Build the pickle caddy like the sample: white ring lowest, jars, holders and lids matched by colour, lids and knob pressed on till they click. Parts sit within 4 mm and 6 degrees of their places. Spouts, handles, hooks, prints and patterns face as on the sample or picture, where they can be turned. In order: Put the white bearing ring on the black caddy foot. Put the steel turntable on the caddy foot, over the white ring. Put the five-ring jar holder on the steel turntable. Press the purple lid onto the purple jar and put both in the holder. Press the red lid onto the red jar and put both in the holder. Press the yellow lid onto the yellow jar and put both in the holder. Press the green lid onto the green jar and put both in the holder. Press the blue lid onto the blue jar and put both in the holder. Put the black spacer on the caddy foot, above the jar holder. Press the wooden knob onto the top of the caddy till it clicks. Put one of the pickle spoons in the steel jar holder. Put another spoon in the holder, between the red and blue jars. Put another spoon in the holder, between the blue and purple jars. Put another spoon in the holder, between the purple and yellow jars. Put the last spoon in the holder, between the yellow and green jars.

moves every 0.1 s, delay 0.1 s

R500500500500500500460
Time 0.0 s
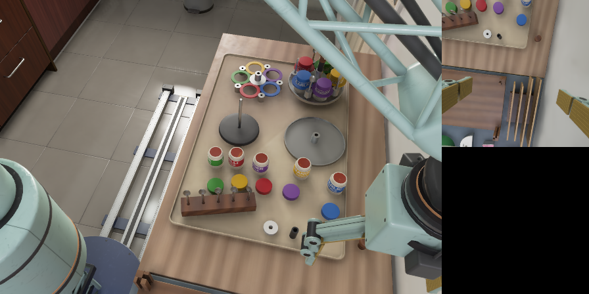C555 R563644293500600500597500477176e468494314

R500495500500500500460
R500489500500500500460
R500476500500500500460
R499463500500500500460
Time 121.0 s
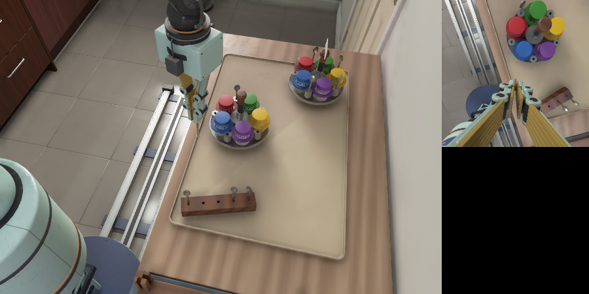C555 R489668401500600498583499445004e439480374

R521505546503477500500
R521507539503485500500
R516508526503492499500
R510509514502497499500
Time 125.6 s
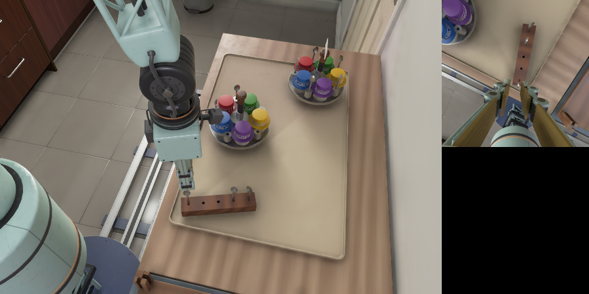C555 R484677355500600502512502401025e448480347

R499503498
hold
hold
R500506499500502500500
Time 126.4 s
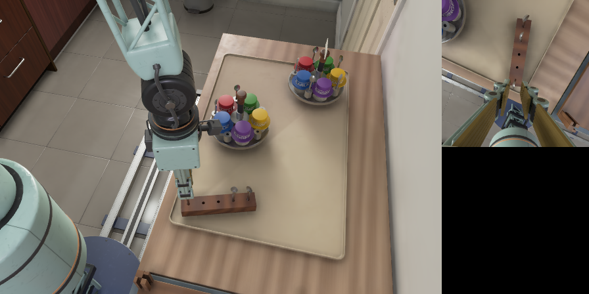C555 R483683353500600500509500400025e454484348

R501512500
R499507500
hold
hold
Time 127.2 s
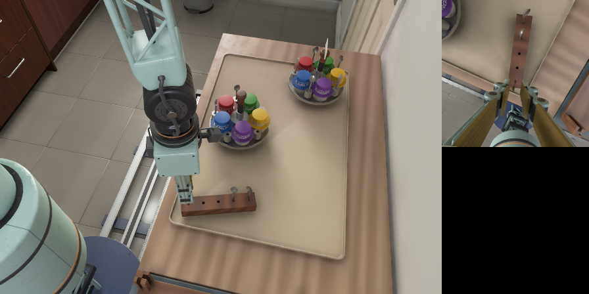C555 R483688353500600500508500400021e460487349

hold
hold
hold
hold
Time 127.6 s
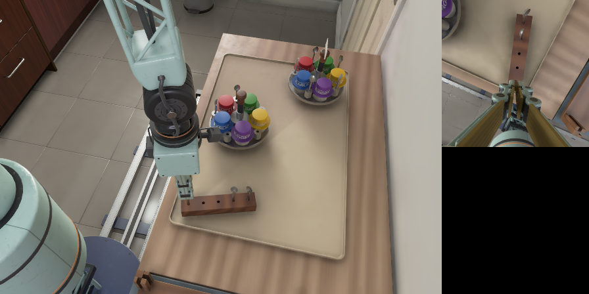C555 R483688353500600500508500400004e460487349

R501493500
R501485500
R500474501
R501468503500498500500
R506469513500489501500
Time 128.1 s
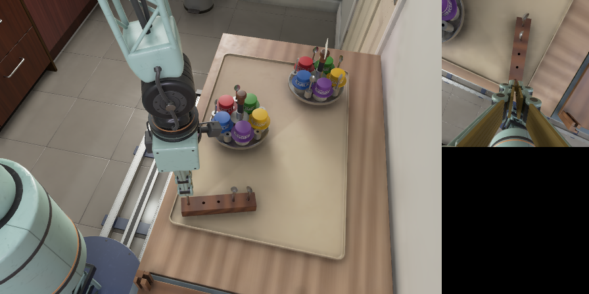C555 R483683353500600500508500400004e453483348

R512476524500478501500
R516486531500466501500
R515492530500457500500
R514496529501453500500
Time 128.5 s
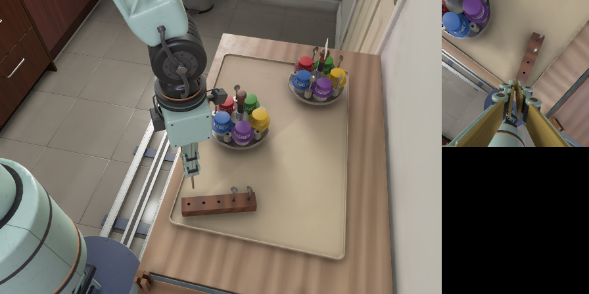C555 R486672359500600499530499404004e443478352

R513496527502453500500
R513497527502453500500
R513497526502454500500
R513498527501454500500
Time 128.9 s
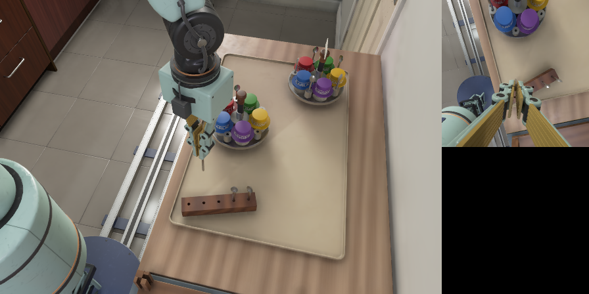C555 R493669373500600499588500452004e443479358

R513498526501454500500
R513499526501454500500
R513499526502453500500
R513499527502453500500
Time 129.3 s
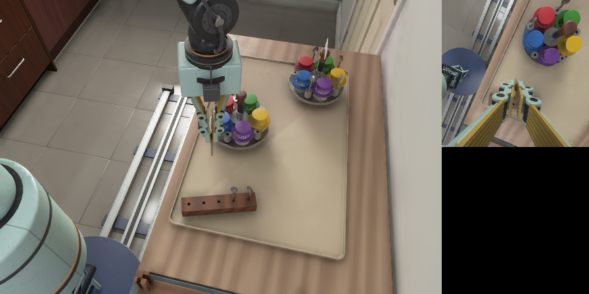C555 R499668384499600499598501518004e445481364

R514500528501454499500
R516503532501459499500
R517505533501465500500
R514508526501478500500
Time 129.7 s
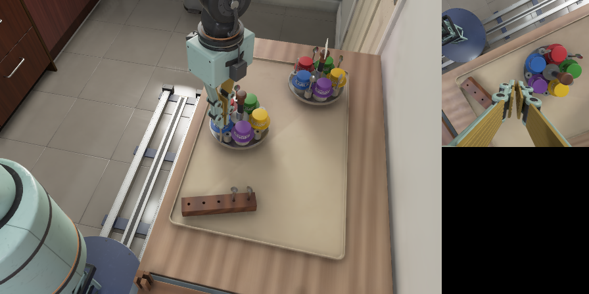C555 R505668396500600499567501574004e448484370

R508509515502491499500
R503507506
R500501501502500499500
hold
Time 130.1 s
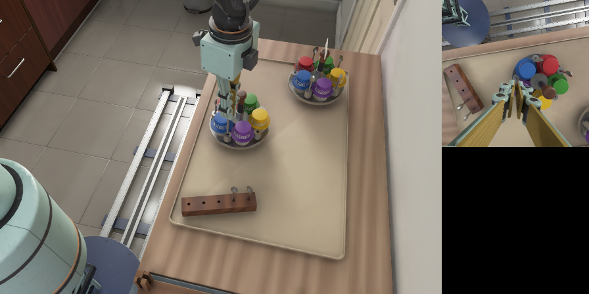C555 R509672404500600499550501587004e452488375

hold
R500506500
R500511500500499500500
R500518500
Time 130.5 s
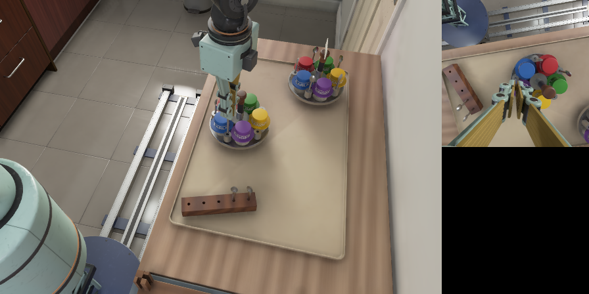C555 R509672403500600500550500587004e452488375

R499520500
R500519500
R500514500
R500508500
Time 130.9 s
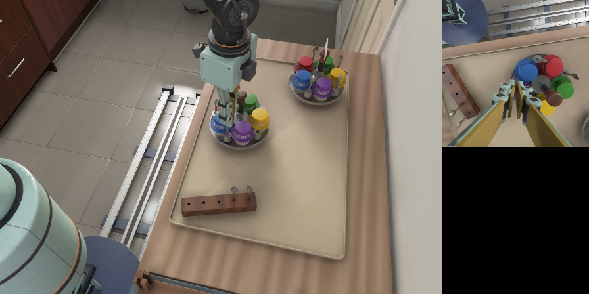C555 R509680404500600500549500587004e458492378

hold
hold
hold
R500500500
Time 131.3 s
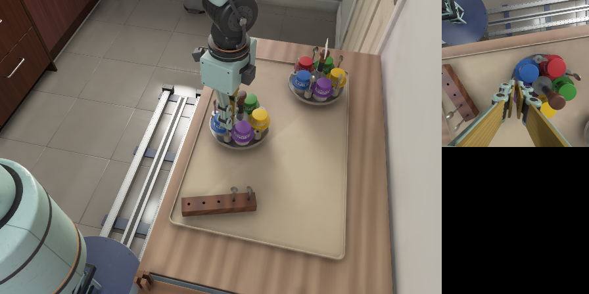C555 R508682403500600500549500587004e459493379

R500500500500500500513
hold
hold
hold
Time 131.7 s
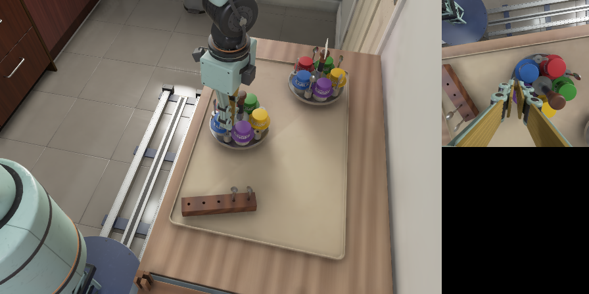C555 R508682403500600500549500587013e459493379

hold
hold
R500498500
R500493500
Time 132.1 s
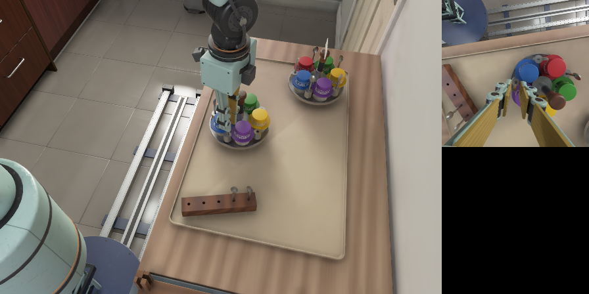C555 R509682404500600500549500587019e459493379

R500485499
R501475497
R502470491500501501500
R506472480500502501500
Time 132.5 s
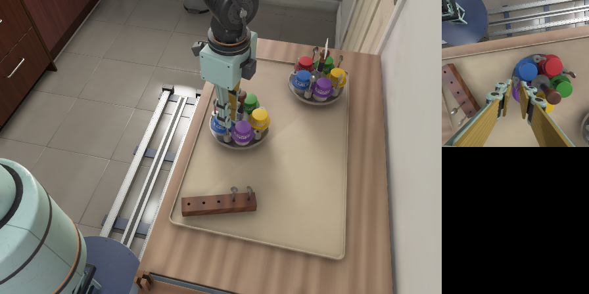C555 R509676403501600500549499587019e455489376

R509480468499504500500
R512490456499505500500
R514498451499506500500
R515504449499506501500
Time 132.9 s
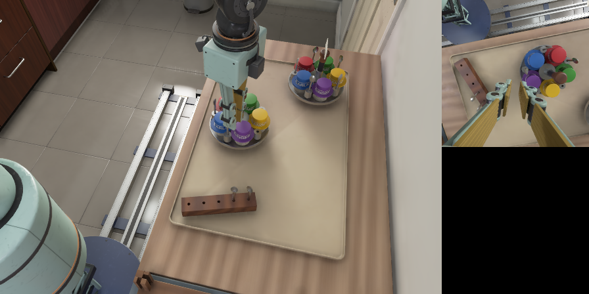C555 R512667391501600501553499585019e450484366

R514507449499506500500
R515511449499506500500
R514514452498506500500
R512519459498505500500
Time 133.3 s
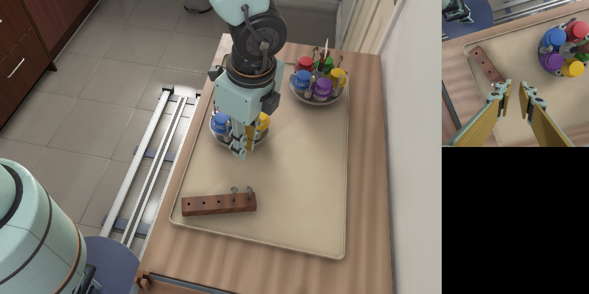C555 R518669370500600502561499580019e456485354

R509521469498503499500
R505520481
R502515492
hold
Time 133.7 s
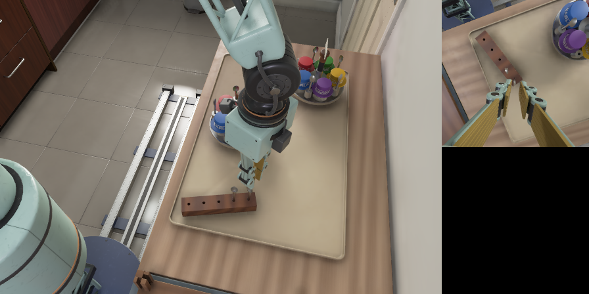C555 R522677356499600502565499576019e464490347

R500502500
hold
hold
R500506500
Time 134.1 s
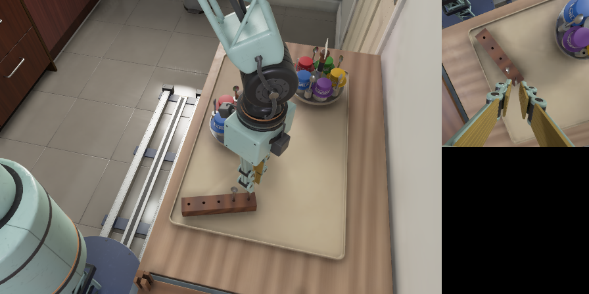C555 R522679356500600500564500576019e466491348

R500511500
R501516500
R500515500
R500514500
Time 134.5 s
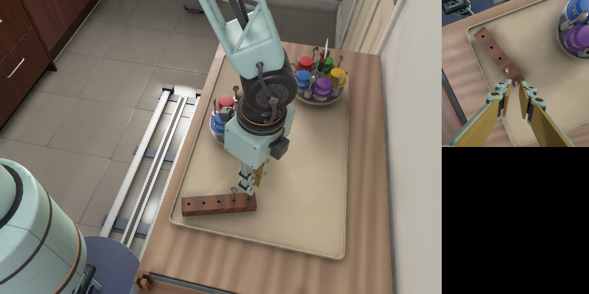C555 R522683356500600500564500576019e469493348

R500512500
R500507500
hold
hold
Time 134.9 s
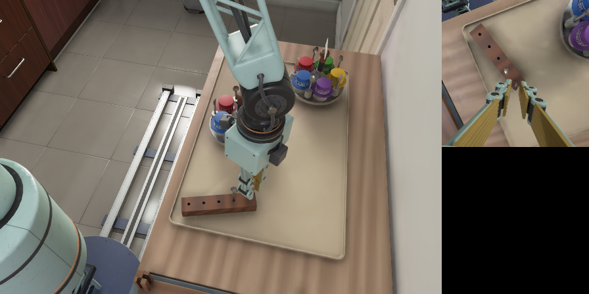C555 R522688356500600500564500576019e473496349

R500500500500500500481
hold
hold
hold
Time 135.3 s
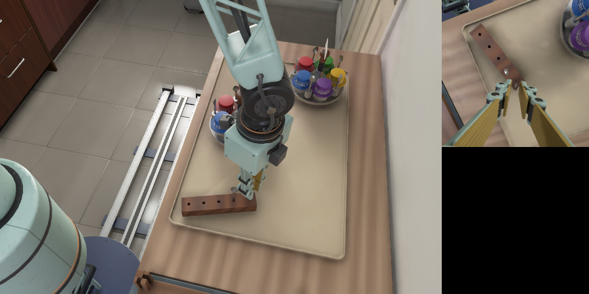C555 R522688356500600500564500576014e473496349

hold
hold
hold
hold
R500493500
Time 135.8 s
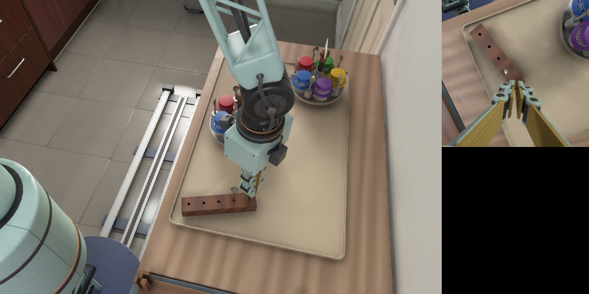C555 R522688356500600500564500576004e473496349

R500486500
R500474501
R501468503500502500500
R502469514500509501500
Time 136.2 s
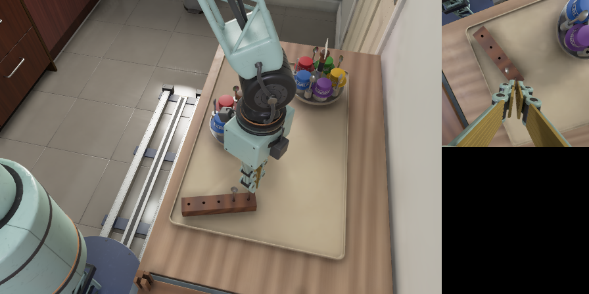C555 R522680356501600500565499576004e468493348

R504477525500516501500
R505486532499525501500
R504491532500532500500
R505494531501535500500
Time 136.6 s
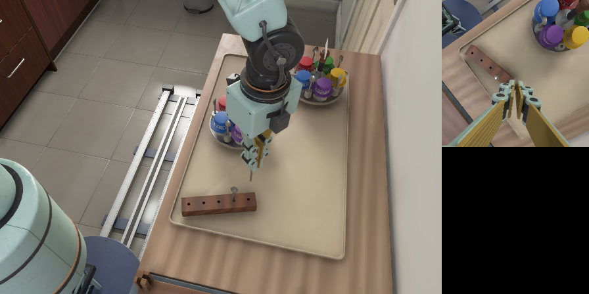C555 R524671366500600499584501555004e460488353

R505496530502536500500
R505497530502536500500
R504498530501536500500
R504497530501536500500
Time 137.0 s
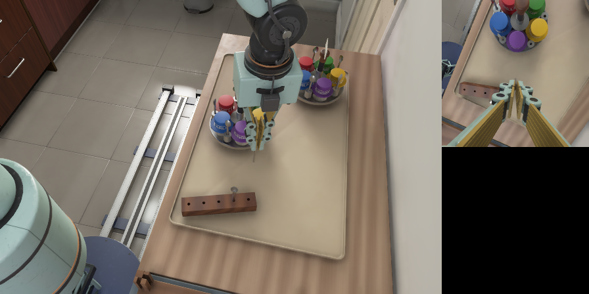C555 R526669379500600499600500505004e460489360

R505498530501536499500
R505499531501536499500
R505500532501536500500
R505502536501534500500
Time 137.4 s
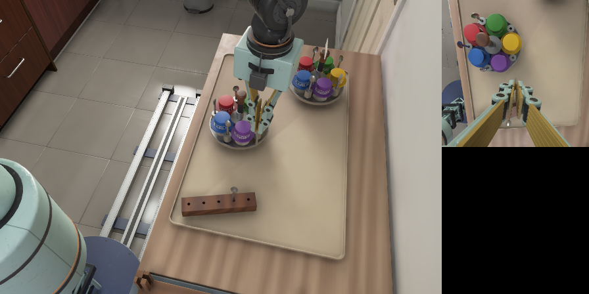C555 R528668392500600499589499454004e460490367

R505505537501528500500
R504508528501517500500
R503508516502507499500
R501505505502502499500
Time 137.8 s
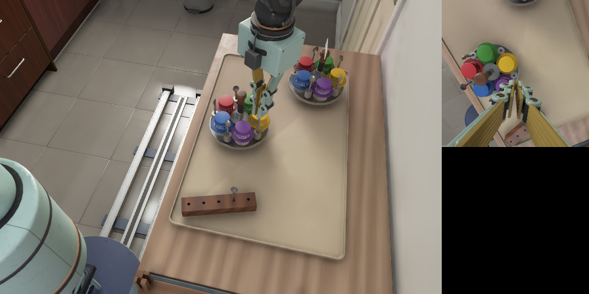C555 R530671405499600498568499427004e462494375

R499502501
hold
hold
R500505500
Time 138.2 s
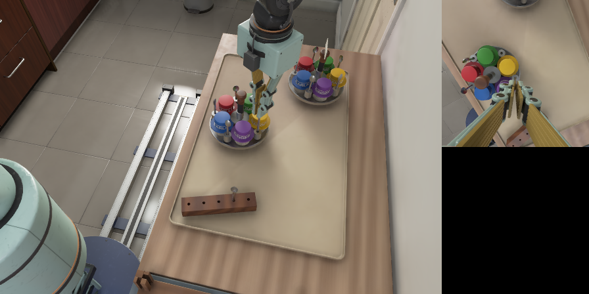C555 R530672405500600500567500426004e463494376

R500511500
R500517500
R500520500
R501519500
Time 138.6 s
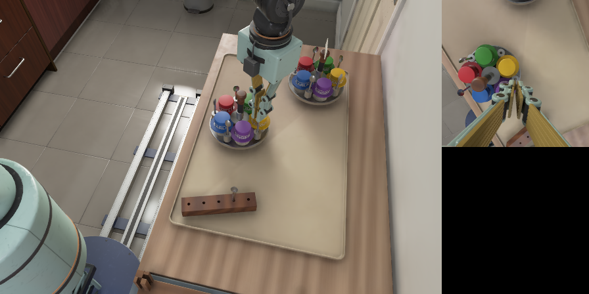C555 R530677405500600500567500426004e465497377

R501515500
R500507500
hold
hold
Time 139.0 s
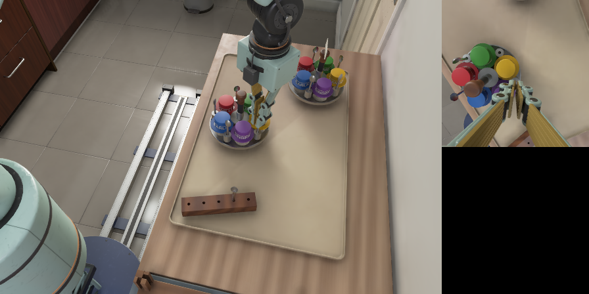C555 R530682405500600500567500426004e469500378

R500500500500500500513
hold
hold
hold
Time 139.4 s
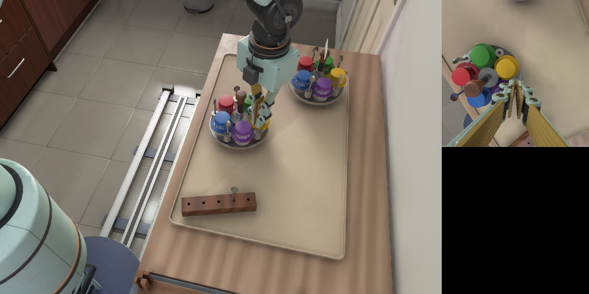C555 R530682405500600500567500426004e469500378

hold
hold
hold
hold
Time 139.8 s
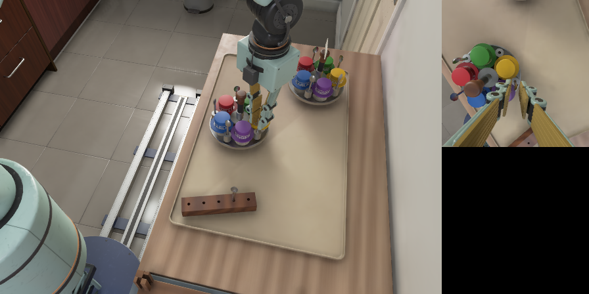C555 R530682405500600500567500426019e469500378

hold
R500495500
R500490500
R499480498
R498473495500501500507
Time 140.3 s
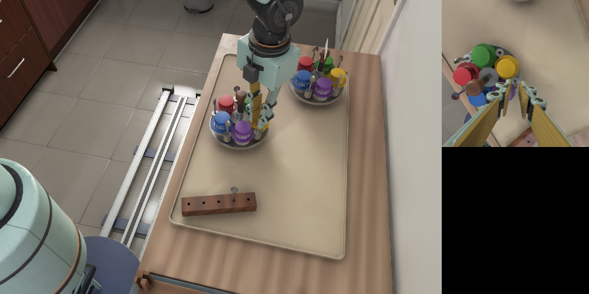C555 R530680405500600500567500426019e468499378

R494472483500506500500
R490479471500512500500
R486489459500520501500
R483496453500527501500
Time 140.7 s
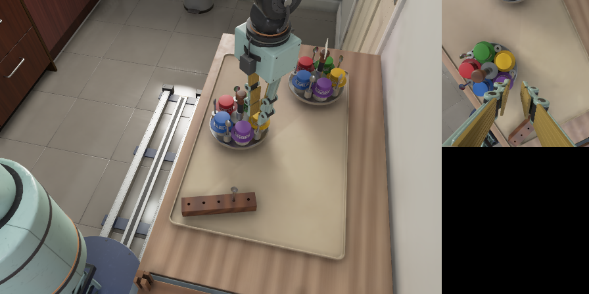C555 R527670399501600500561500420026e460491371

R483502450500531501500
R482505449499531501500
R482508449499531501500
R482510450498531501500
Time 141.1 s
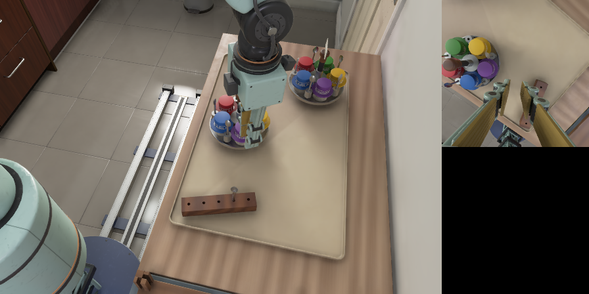C555 R520670379501600502523501403026e457487359

R484513454498526501500
R486516460498518501500
R490517472498510501500
R494515485498504501500
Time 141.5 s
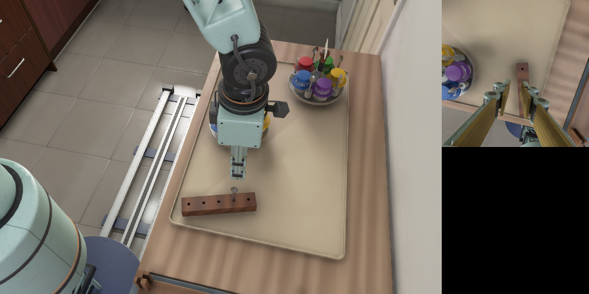C555 R513675359501600502486502401026e458486349

R498510495
hold
hold
hold
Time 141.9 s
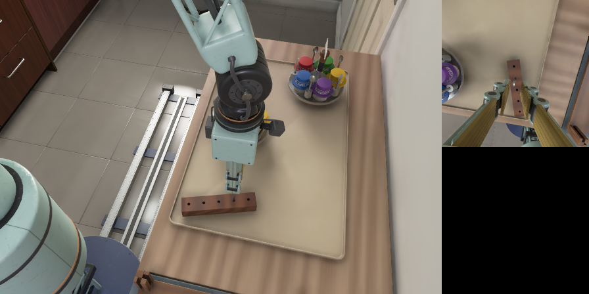C555 R512679355500600501482501402026e461488348

R500506500500501500500
R499511500500502500500
R500516500500502500500
R500516500
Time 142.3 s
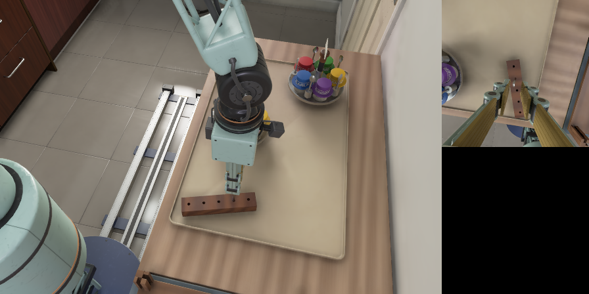C555 R512681355500600500481500402026e463489348

R500514500
R500512500
R500506500
R500502500
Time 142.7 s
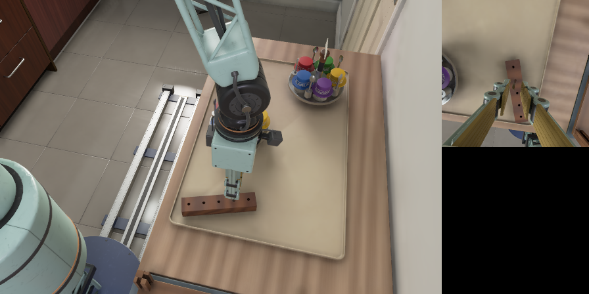C555 R512687355500600500480500402026e469493349

hold
R500500500500500500474
hold
hold
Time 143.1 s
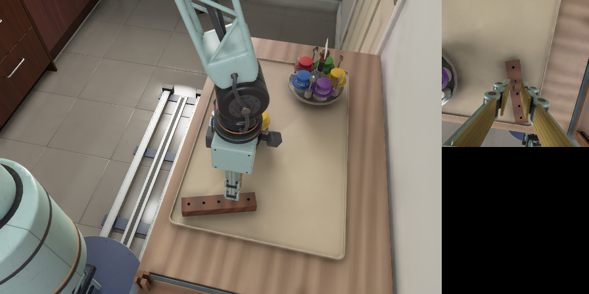C555 R512688355500600500480500402026e469493349

hold
hold
hold
hold
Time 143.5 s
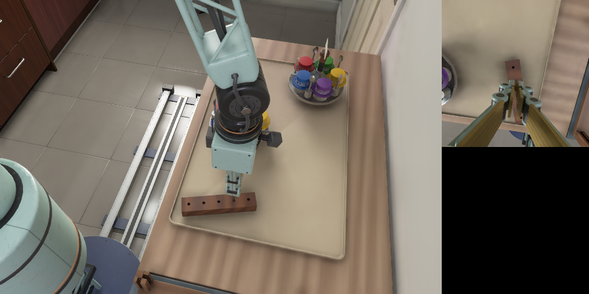C555 R512688355500600500480500402004e469493349

hold
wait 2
R500494500
R500486500
R500474501
